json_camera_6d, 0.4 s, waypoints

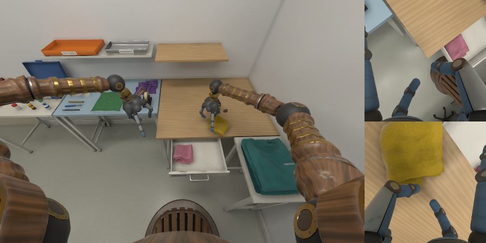R 206 -40 1046, -1 62 79, -100 2 -3, 38, tips 0 -29 179, 144 0 160, 0 29 179, -145 0 157. L -243 -26 865, 26 55 80, 94 -32 -9, 44, tips 0 32 179, 146 0 158, 0 -32 179, -146 0 157. Base. Head 0 52. Camera 1658, 0 -61 -79
{"right": {"position": [0.206, -0.040, 1.046], "rotation": [0.033, 0.786, -0.617, -0.999, 0.022, -0.025], "gripper": 0.038, "thumb": [0.000, -0.029, 0.179], "index": [0.144, 0.000, 0.160], "middle": [0.000, 0.029, 0.179], "ring": [-0.145, 0.000, 0.157]}, "left": {"position": [-0.243, -0.026, 0.865], "rotation": [-0.204, -0.773, 0.600, 0.945, -0.316, -0.086], "gripper": 0.044, "thumb": [0.000, 0.032, 0.179], "index": [0.146, 0.000, 0.158], "middle": [0.000, -0.032, 0.179], "ring": [-0.146, 0.000, 0.157]}, "base": [0.000, 0.000, 0.000], "head": [-0.001, 0.909]}

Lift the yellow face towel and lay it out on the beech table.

{"right": {"position": [0.217, -0.052, 1.065], "rotation": [-0.056, 0.791, -0.610, -0.998, -0.046, 0.032], "gripper": 0.038, "thumb": [0.000, -0.029, 0.179], "index": [0.146, 0.000, 0.157], "middle": [0.000, 0.028, 0.179], "ring": [-0.146, 0.000, 0.158]}, "left": {"position": [-0.243, -0.026, 0.864], "rotation": [-0.204, -0.773, 0.601, 0.945, -0.316, -0.086], "gripper": 0.044, "thumb": [0.000, 0.032, 0.179], "index": [0.147, 0.000, 0.157], "middle": [0.000, -0.032, 0.179], "ring": [-0.145, 0.000, 0.158]}, "base": [0.000, 0.000, 0.000], "head": [0.000, 0.909]}
